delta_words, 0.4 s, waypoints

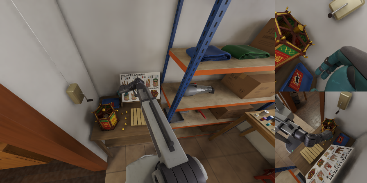R -144 623 587, -24 93 26, -97 -21 -14, 28, tips 15 26 122, 24 69 123, 6 69 123, -9 32 78, -18 32 70. Base. Camera 880, 0 70 72, 100 0 0

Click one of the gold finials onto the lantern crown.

R right 47 down 21 away 18 tipaway 3 ccw 7 close 1t500500500i500500500m500500501r500500500l500500500 B500500500
